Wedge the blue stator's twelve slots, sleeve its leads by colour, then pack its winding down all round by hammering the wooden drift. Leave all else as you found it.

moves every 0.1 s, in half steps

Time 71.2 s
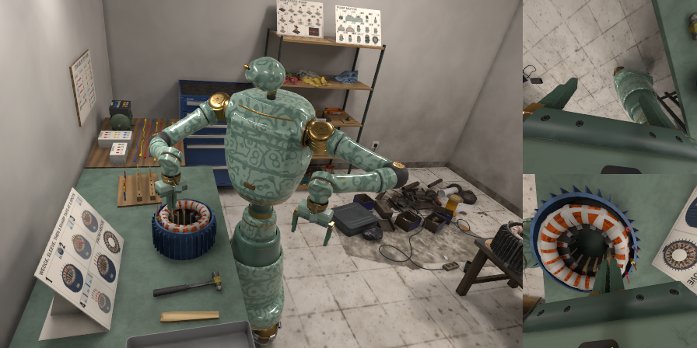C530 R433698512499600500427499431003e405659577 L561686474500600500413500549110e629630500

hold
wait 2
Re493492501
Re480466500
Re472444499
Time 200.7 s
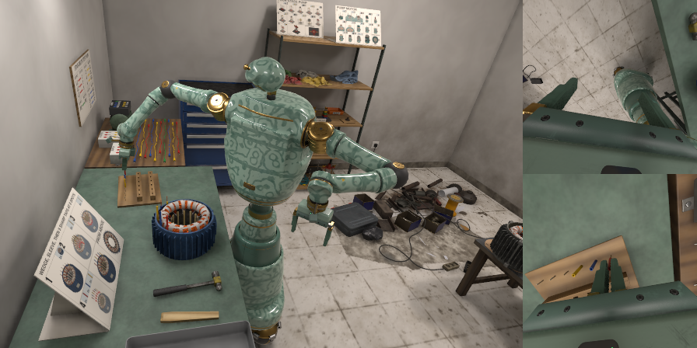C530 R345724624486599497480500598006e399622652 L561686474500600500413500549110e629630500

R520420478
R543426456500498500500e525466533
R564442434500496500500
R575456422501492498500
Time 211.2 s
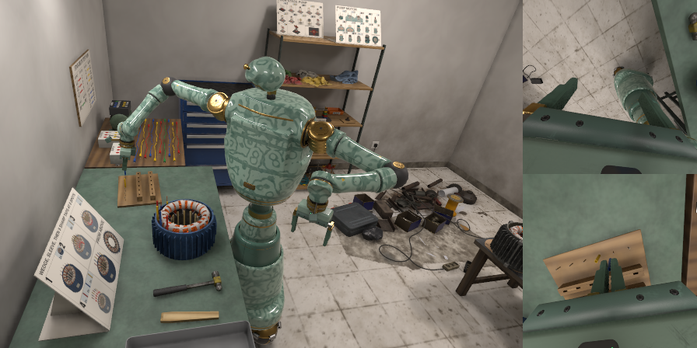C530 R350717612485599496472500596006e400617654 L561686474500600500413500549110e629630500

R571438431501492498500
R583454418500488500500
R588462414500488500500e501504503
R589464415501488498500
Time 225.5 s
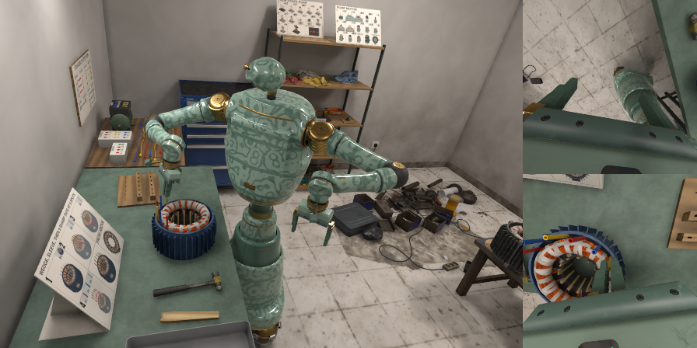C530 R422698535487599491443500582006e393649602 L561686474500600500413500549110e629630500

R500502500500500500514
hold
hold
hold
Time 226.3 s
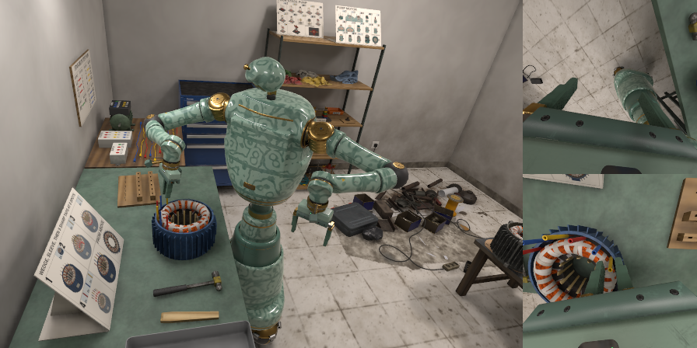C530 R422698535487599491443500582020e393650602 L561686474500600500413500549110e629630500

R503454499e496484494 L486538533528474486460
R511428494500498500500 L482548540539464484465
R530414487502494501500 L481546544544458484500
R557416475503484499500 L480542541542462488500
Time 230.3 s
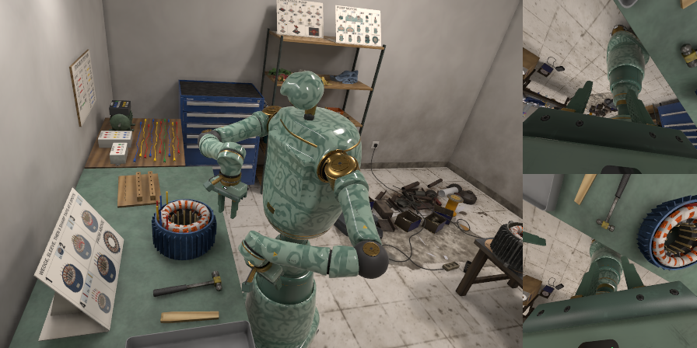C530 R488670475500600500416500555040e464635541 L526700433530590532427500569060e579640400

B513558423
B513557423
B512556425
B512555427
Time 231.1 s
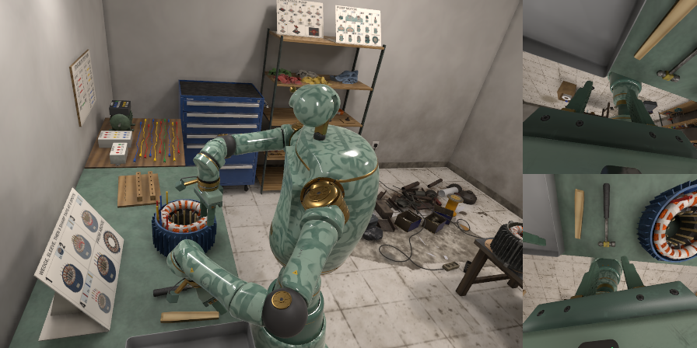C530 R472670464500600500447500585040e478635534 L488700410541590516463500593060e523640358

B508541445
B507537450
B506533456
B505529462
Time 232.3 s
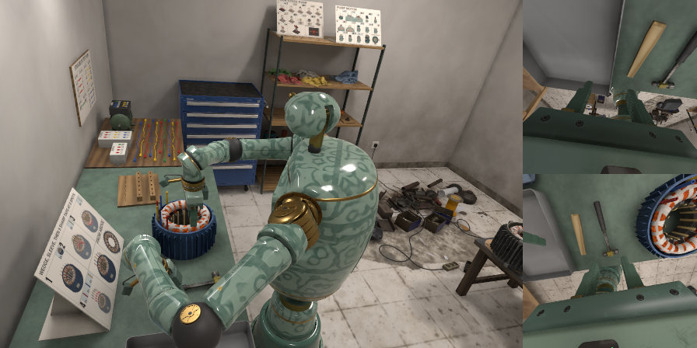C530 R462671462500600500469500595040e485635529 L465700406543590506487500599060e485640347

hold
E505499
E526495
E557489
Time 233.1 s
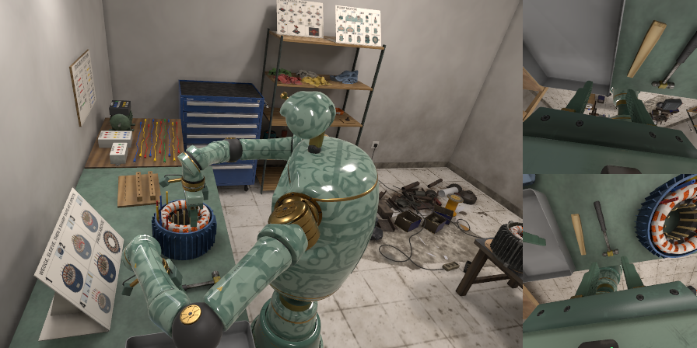C530 R462670462500600500469500595040e485635529 L465700406543590506486500599060e485640347

E594482
E559489
hold
hold
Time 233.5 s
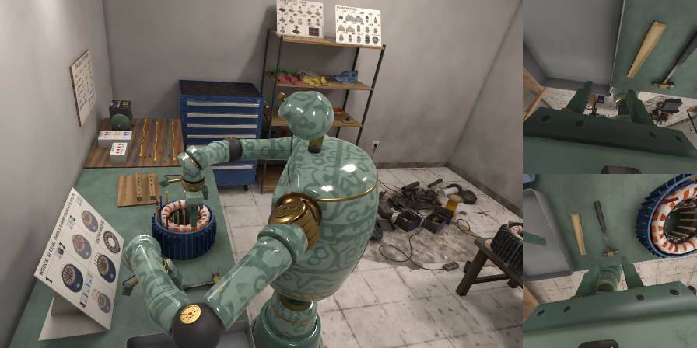C530 R462670462500600500469500595040e485635529 L465700406543590506486500599060e485640347

hold
hold
hold
hold
R504528496 L508504479
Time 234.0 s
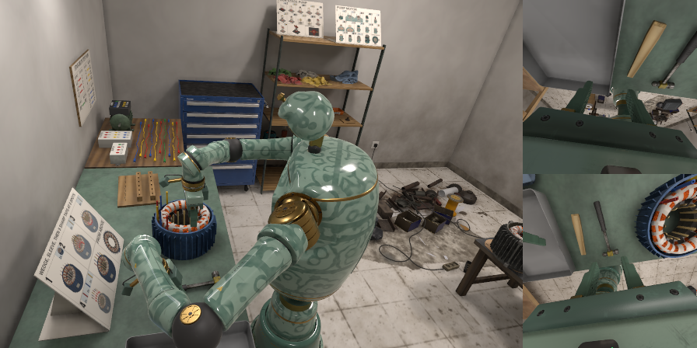C530 R462671462500600500469500595040e485635529 L465700406543590506487500599060e485640347

R505558491 L512508463500498500500
R507586489500498500500e517576488 L509506471
R507602487e526590483 L505502489
R507610489e534594480 L502500500
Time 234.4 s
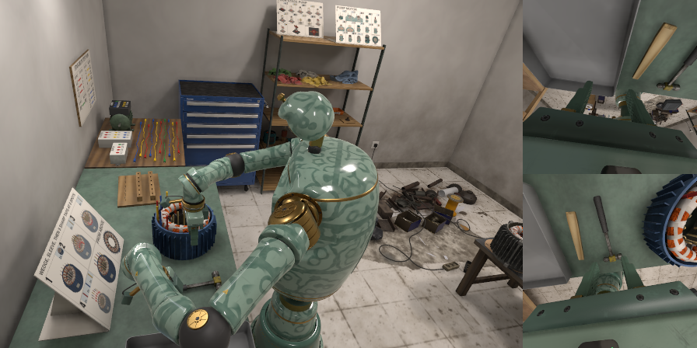C530 R463690459500600500468500595040e488649526 L466701401543590506486500599060e489638343

R505612491500498500500
R505614491
R505612491500498502500
R504610496
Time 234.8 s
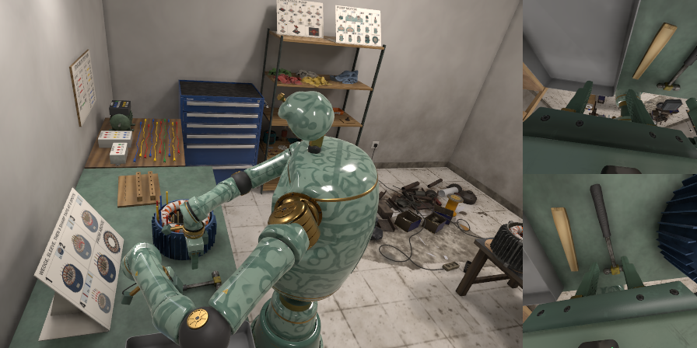C530 R464715457501600500467500595040e497666522 L466701401543590506486500599060e489638343

R502608498
R500590500
R500564500
R500534500
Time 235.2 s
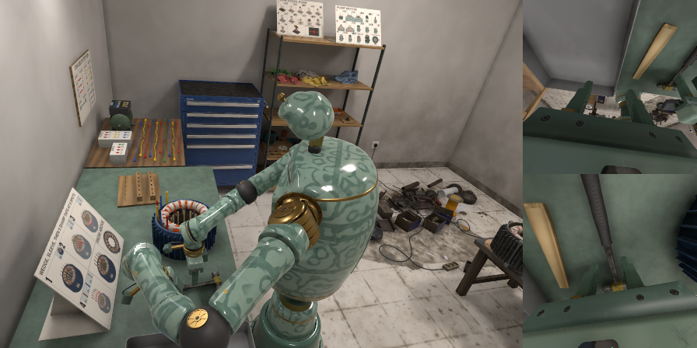C530 R464732457501600501467500595040e503674519 L466701401543590506486500599060e489638344

hold
hold
hold
hold
R498522500498498500500
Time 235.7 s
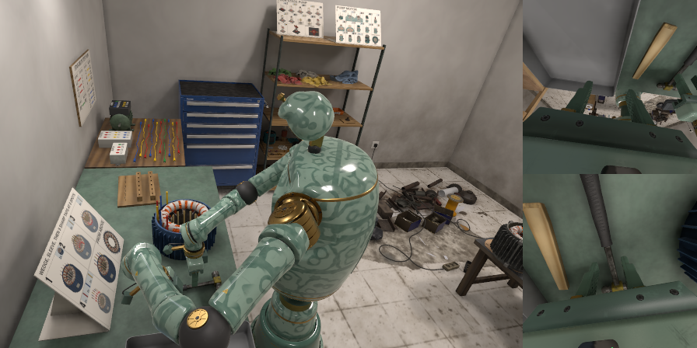C530 R464733457500600500467500594040e503675519 L466701401543590506486500599060e489638344

R498542500
R498548502
R500540502
R500526500
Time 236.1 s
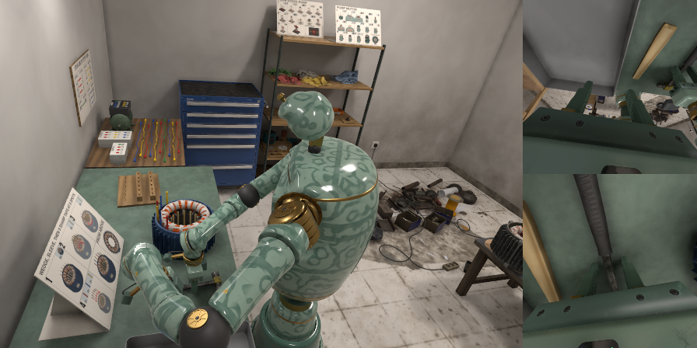C530 R464742458500600500466501594040e505677517 L466701401543590506486500599060e489638344

R500514498
R500506500
hold
hold
R502502500500500500460
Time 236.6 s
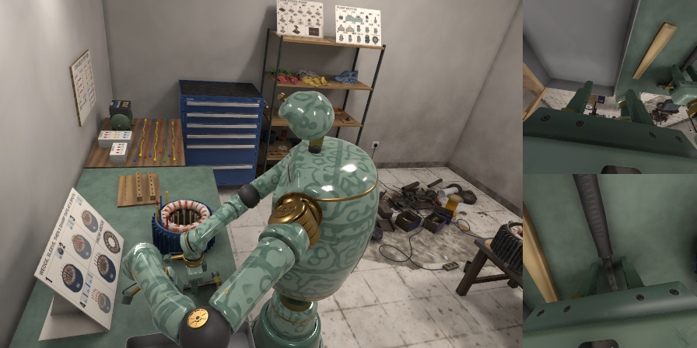C530 R464743457500600500466500594040e506677516 L466701401543590506486500599060e489638344

hold
R500500500
hold
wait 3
R500482504
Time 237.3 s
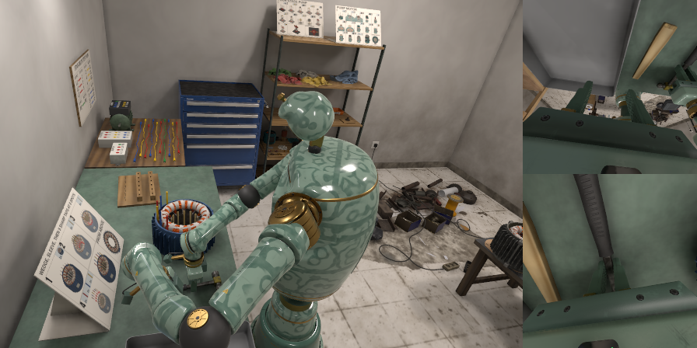C530 R464743457500600500467500594014e506677516 L466701401543590506486500599060e489638344

R499460506
R499430508
R499404510498502498500
R497386510490508503500
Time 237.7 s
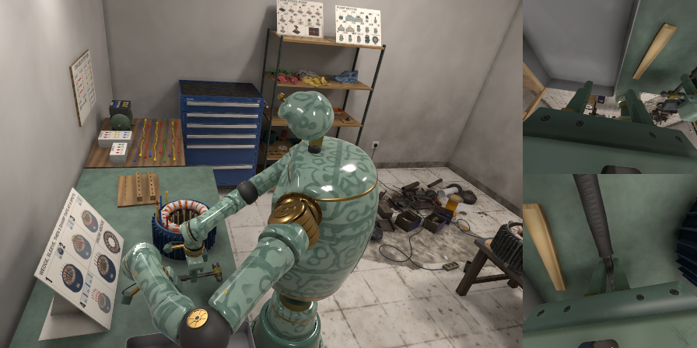C530 R463730459499600498467501594014e503675521 L466701401543590506486500599060e489638344

R495374511480516506500
R493368509467522511500
R493366507457528514500e503494568
R489366513451534517500
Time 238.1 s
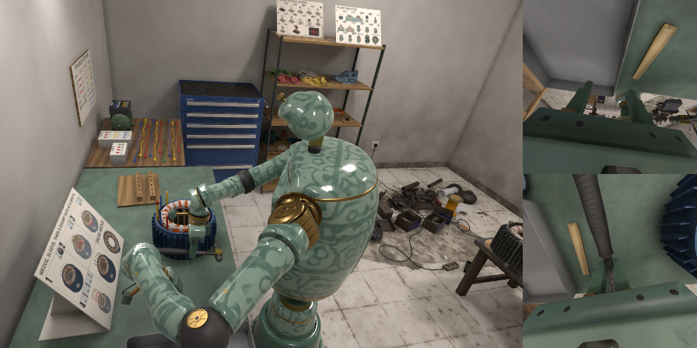C530 R462703461489597477481521596014e501672535 L466701401543590506486500599060e489638344

R484368520448536519500
R477368530448536519500e526508558
R474372539448534519500 L500502504
R469380551448534519500 L497516526
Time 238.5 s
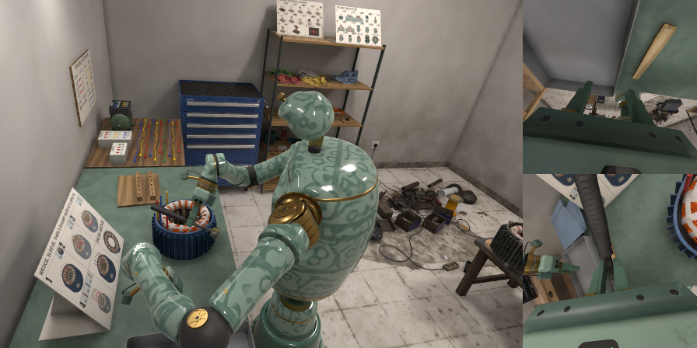C530 R457675467466578448500555583014e507673547 L466701401543590506486500599060e489638344

R462386562448536519500 L491534555
R457394573448536519500e545530526 L484550580
R452400581446536522500 L481562592
R451410589448536521500 L486580582
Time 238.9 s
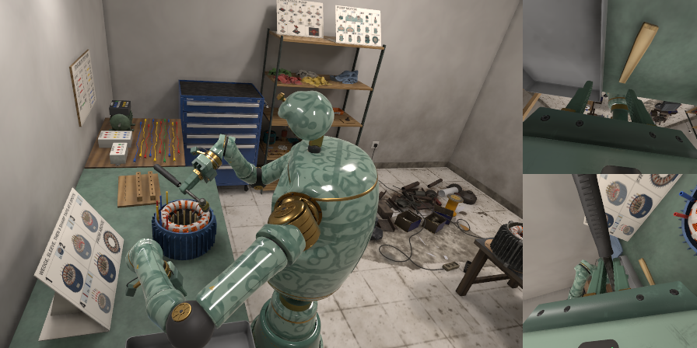C530 R447653483440548436509584554014e516679554 L463712416544590506486501599060e479648355

R447414596448536521500 L490594563
R447418598448534521500e532532483 L496588537
R448422600450534519500e519526474 L497570514502500504500
R448426602459528516500e500508484 L500540502
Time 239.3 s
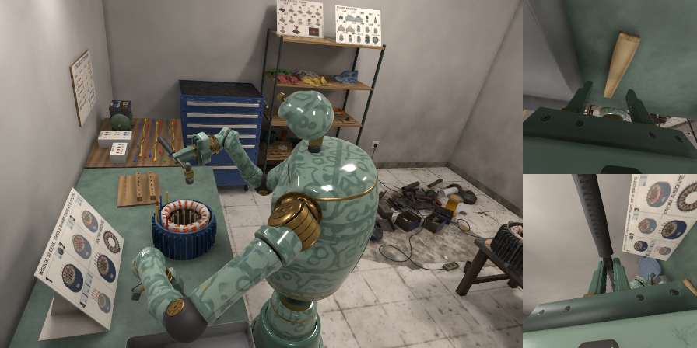C530 R436635505419514443505598517014e522684552 L462730426544590506485500599060e477659365

R452430599469522513500e484490500
R460442584479514508500e477478514 L500500500
R470456563488506503500e478476520
R483474532
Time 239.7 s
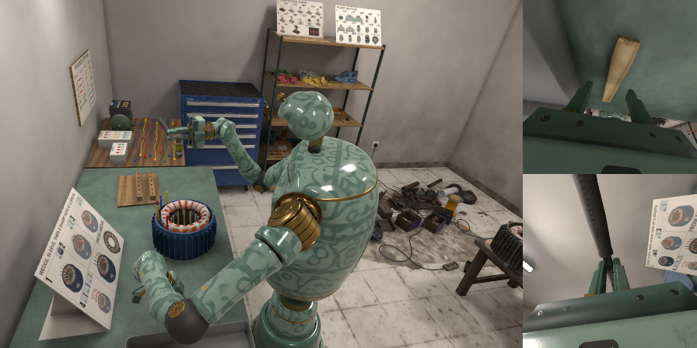C530 R427624523413500451499600501014e519681555 L462731426543590507485500599060e477660365

R495490509
hold
hold
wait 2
R504498498
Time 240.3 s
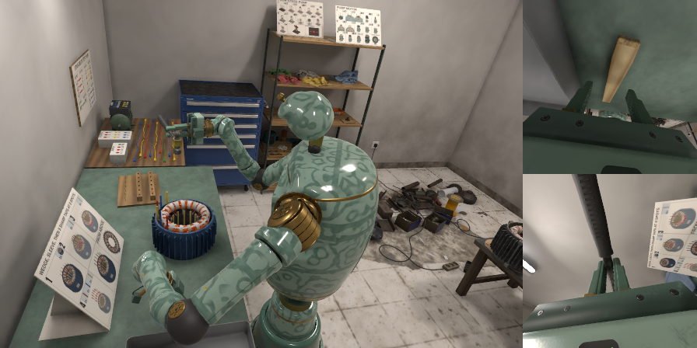C530 R426623524413500451499600501014e518680555 L462731426543590507485499599060e477660365

hold
hold
hold
L497514508498500500500
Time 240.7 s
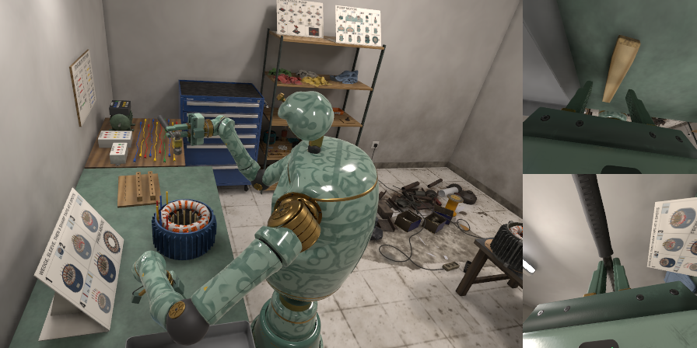C530 R426623524413500451499600501014e518680555 L461732426543590507485500599060e477660365

R502496498 L493528515
L497536510
L500536504
L502526500
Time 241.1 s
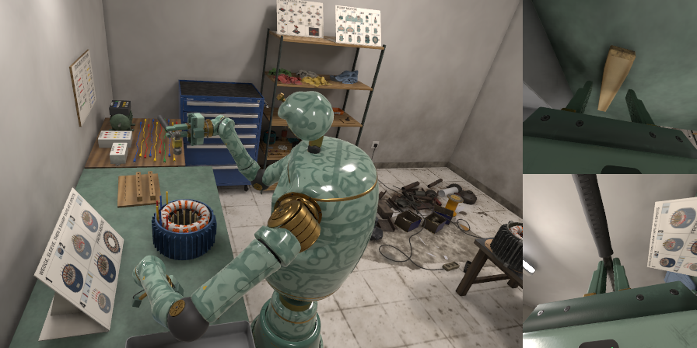C530 R426623524413500451499600501014e518680555 L461739428543590506485500599060e477664369

L500514500
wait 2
R502498500
hold
L502500500500500500460
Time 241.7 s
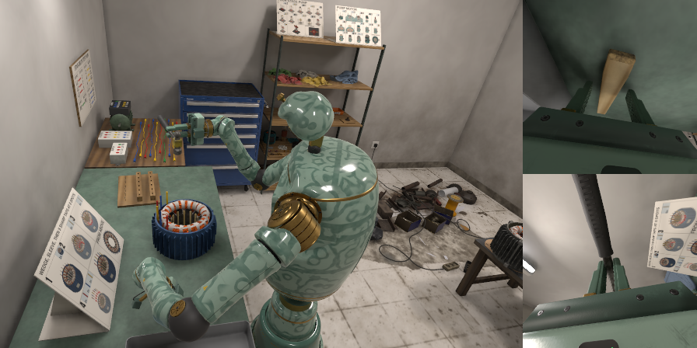C530 R426623524413500451499600501014e518680555 L461740428543590506485500599060e477665370

L502500500500500500460
L502500500500500500460
L500500500500500500467
hold
hold
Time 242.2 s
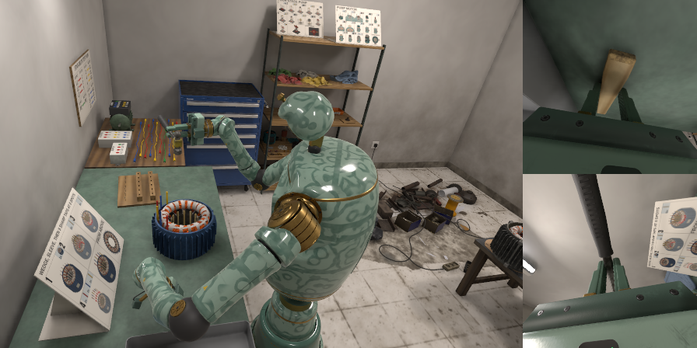C530 R427623524413500451499600501014e518680555 L461740428543590506485500599032e477665370

L500466500
L500430504
L499400514
L496384524
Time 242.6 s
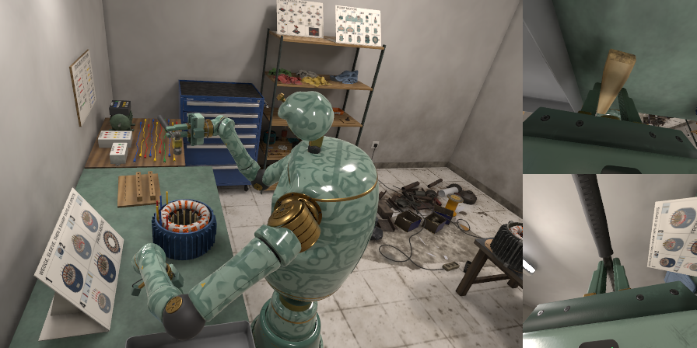C530 R426623524413500451499600501014e518680555 L460725430542590506485500599032e475659367

R502498500496500498500 L492380541502504504500
L487388556505508514500
L481404568510516535500
L475418573516524555500e482484520
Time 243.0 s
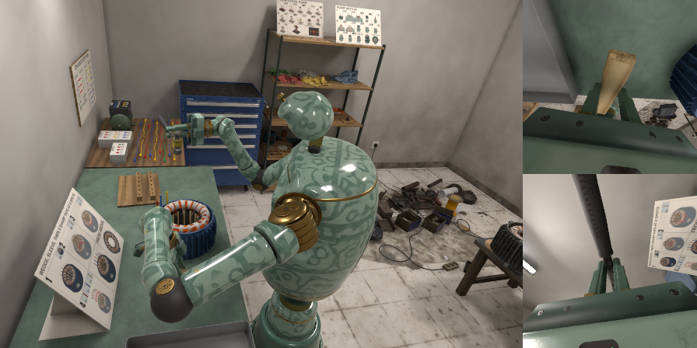C530 R426623524413500451500600500014e518680555 L456703442525596508495493600032e469649369

R502496500 L474430577521528566500
L472436577521530568500
L472436579521530570500
L472436581521530570500
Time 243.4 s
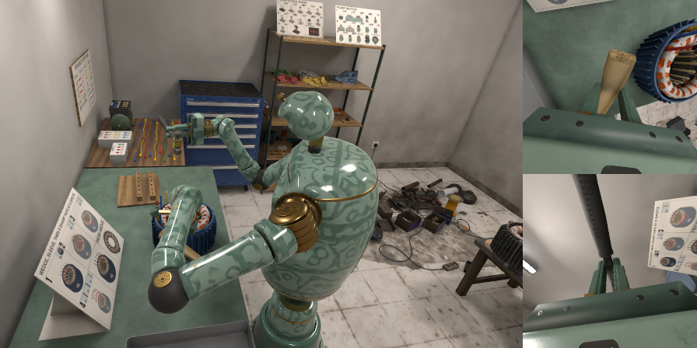C530 R426623524413500451500600500014e518680555 L450689458478595522523483596032e466649374

L474434583521530570500
L476434585521530570500
L479440589521530570500
L483446594521530568500
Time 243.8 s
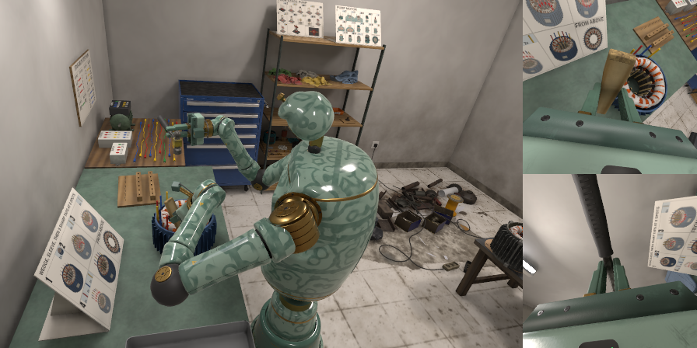C530 R426623524413500451500600500014e518680555 L445675477442569543551489586032e464654383

L490456605518528562500
R502500498 L495468613515522553500
R505514485 L502488600509514533500
R507530471496500500500 L506502576503506514500
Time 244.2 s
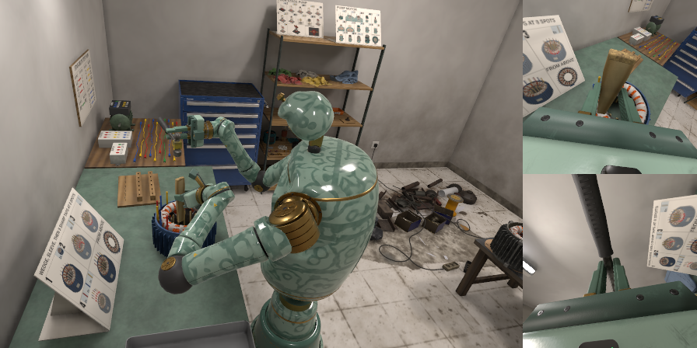C530 R427625522413500451500600500014e519681554 L444669499430544557563500577032e464661398

R506534463 L504506540
R507530465496500500500
R504518478 L502504500
L502502500500500500500
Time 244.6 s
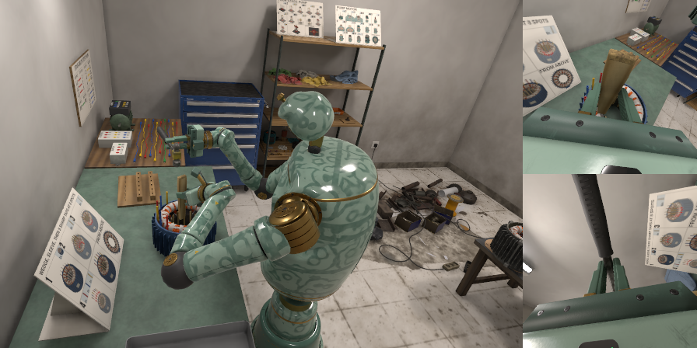C530 R427631517413499451499600498014e522686548 L444670502430544557563500577032e465663403

Le496494496
R502498500498500500500
L500500498
hold
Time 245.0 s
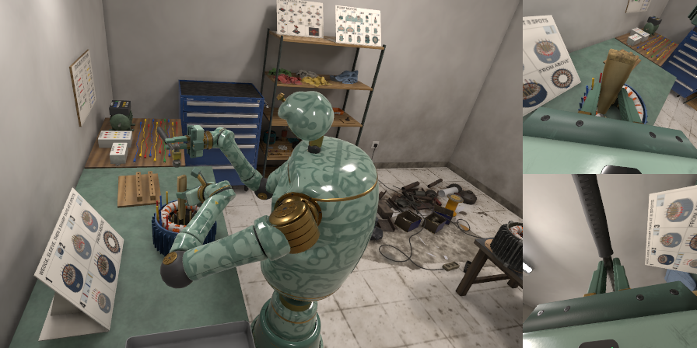C530 R427631516413498451499600498014e522686548 L444670502430544557563500577032e464662403

R502504500498500500500 L498504496
R500542504490500503500 L481526488
R501578508484500506500e561542468 L466546479
R501562506488500505500 L474540482
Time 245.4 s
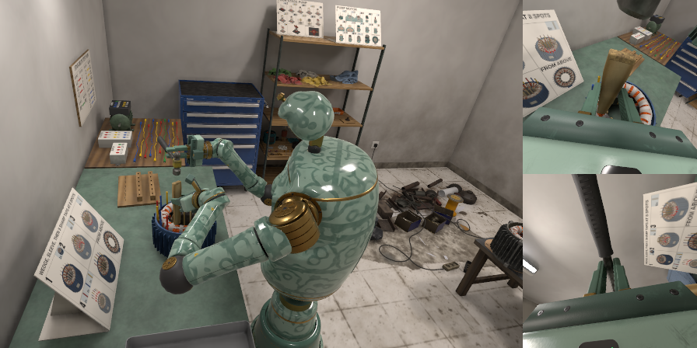C530 R427642518413493451497600492014e529691545 L439677499430543557563500577032e465662398

L493522493
L502512498
hold
R498500500
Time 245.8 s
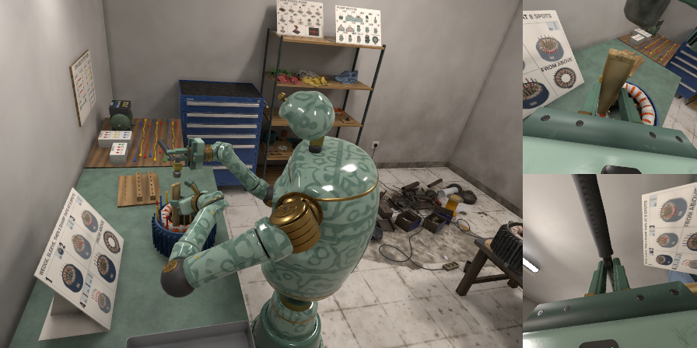C530 R428643518413492451496600492014e531692544 L439677499430542558563500577032e466663397

L500512500
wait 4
R498498500
hold
R498498500
hold
hold
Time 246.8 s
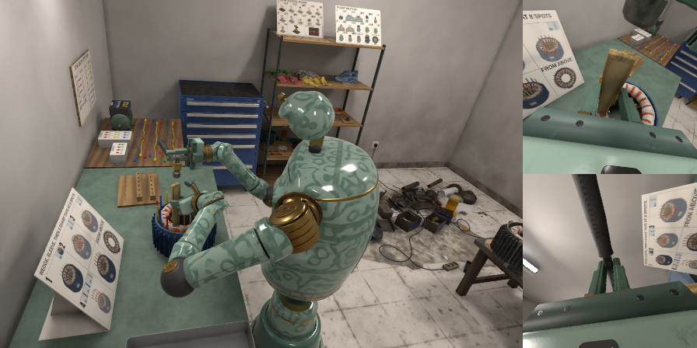C530 R427643518413492451496600492014e531692544 L439677499430542558563500577032e465663397

R490424525474500503500 L500510500
R484364544452500503500 L500506500
R489394533464500502500e447472497
R497486508494502501500e491498495
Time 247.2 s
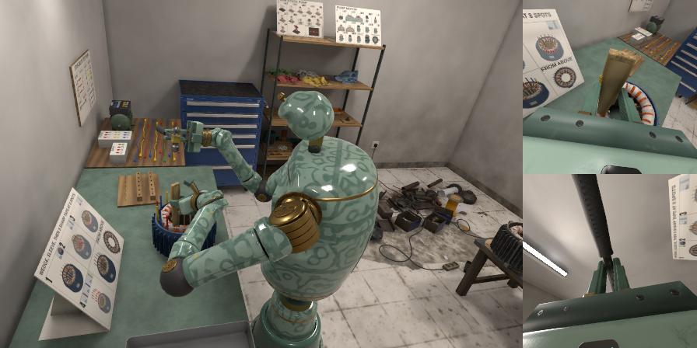C530 R425625524413481454494595470014e522687545 L439677499430542558563499577032e465663397

R498642476546502493500e557530504
R500734460575500486500e587542507
R501552492514500497500e520510500
R501318530440498508500e431466493
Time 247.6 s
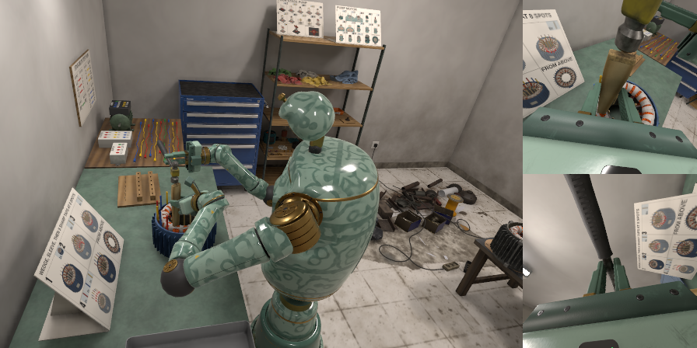C530 R425642521412492453497599489014e532692545 L439677499430542557563500577032e465663397

R501310532441498510500e425462491
R503448508482498502500
R500638476543500492500
R498734460575502486500e587542507
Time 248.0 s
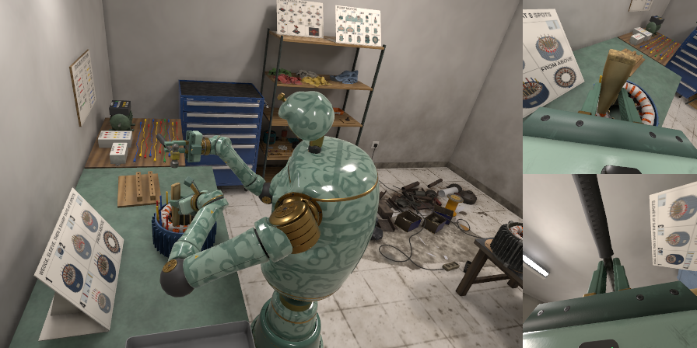C530 R425645520412495452498600494014e527690546 L439677499430543557563500577032e465663397

R499554492516500496500e521512494
R501318530441498508500e431466489
R501310532441498510500e425462495
R503446508482498502500e478490498
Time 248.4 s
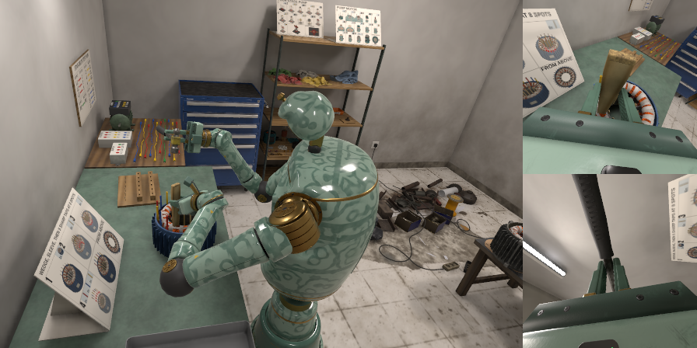C530 R425625524413481454494596472014e523688544 L439677499430543558563499577032e465663397

R500636476543500492500e555528509
R498734460575500486500e587542507
R501552492514500497500e522512500
R501318530439498508500e431468493
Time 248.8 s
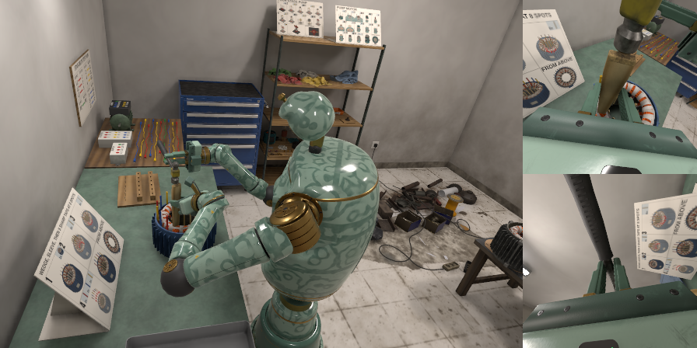C530 R425642521412492452497599490014e531692545 L439677499430543557563500577032e465663397

R501310532439498510500e427462493
R503446508482498502500e480488496
R500638478543502492500e555528507
R498736462575502486500e587544507
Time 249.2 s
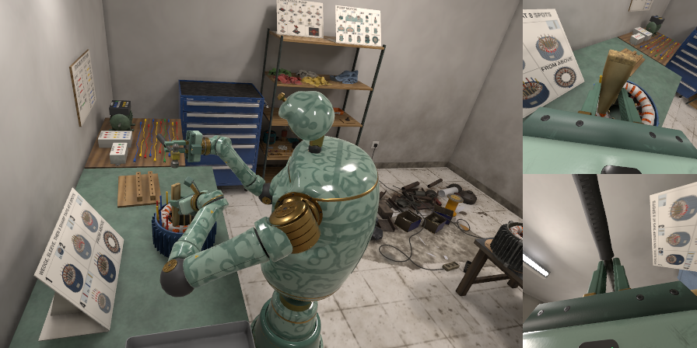C530 R425645520412495452498600494014e527690545 L439677499430543557563500577032e465663397

R499554492516500496500e522512500
R501318530441498508500e429466493
R501310532441496508500e425460495 L498506500500500498500
R503446508482498502500e478488498
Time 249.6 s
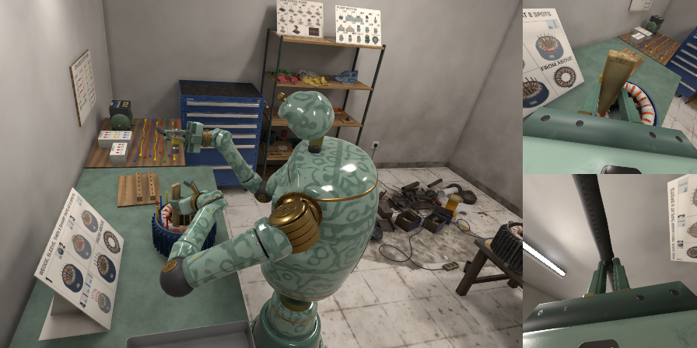C530 R425625524413481454494596471014e522688544 L439677499430543558564499577032e465663397

R500636476543500492500e555528509
R498734460575500486500e587544507
R499550492514500497500e520510502
R507324529441498508500e437470494 L500502500
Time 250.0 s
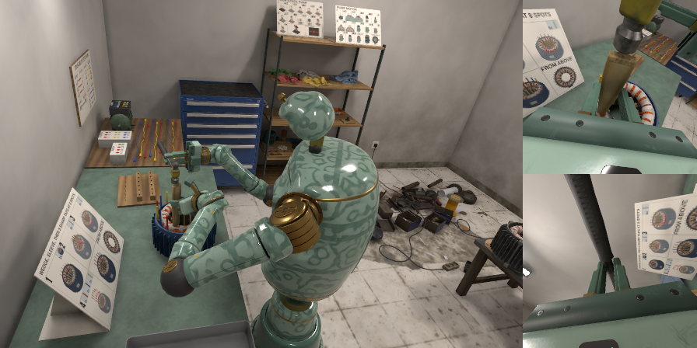C530 R425641521412492453497599489014e531692544 L439677499430543558564500577032e465663396

R535350529453498509500 L510492503500500500500
R563496508498498500500 L527480507500500502500
R574572499522500498500 L562480516e507518531
R568574495524500498500 L582492520e516530543
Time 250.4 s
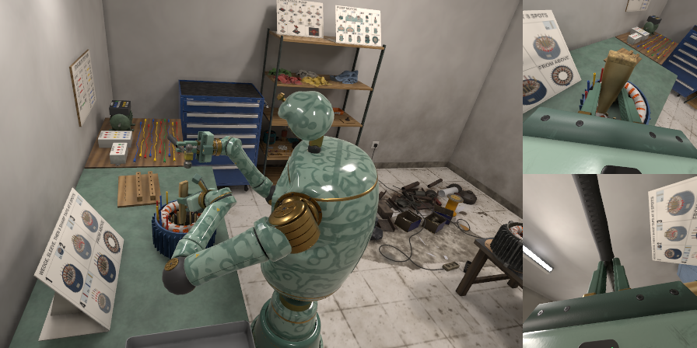C530 R437638523413489452495599486014e535693547 L448675501430542558564500577032e466664400

R546554493516500498500 L566506515
R524530496508500499500 L535512509
R508514497 L512516503
R504504500 L504514500
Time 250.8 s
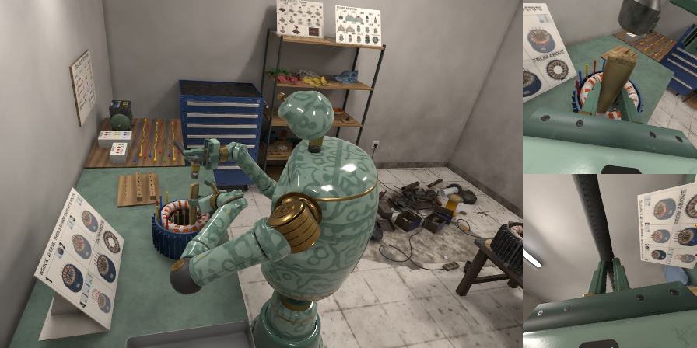C530 R442644523413492452495600493014e544695548 L454677503430542558563500577032e469670405

R502500500 L502508500
R502498500498500498500
hold
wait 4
R500500502
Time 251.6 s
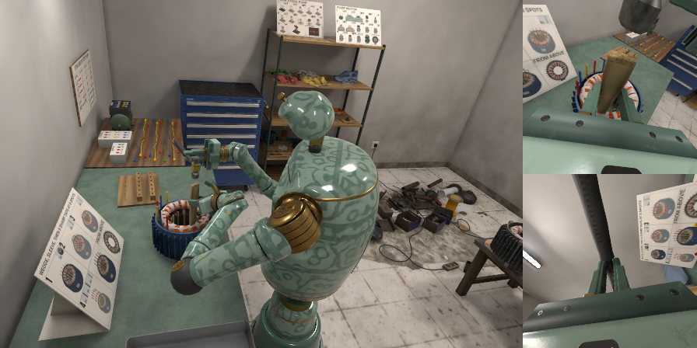C530 R442644523413493452496600492014e544695548 L455677503430541558563500577032e470670405

hold
hold
hold
R498422516472500503500e458490498
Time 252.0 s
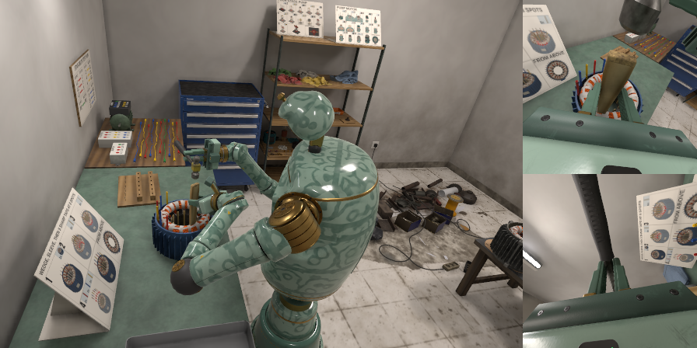C530 R442643523413492452496599491014e545695548 L455677503429541558563500577032e470670405

R493358531450498505500e421478498
R496390522462498504500
R498484504494500501500
R500640476546502493500e570524499 L502506500
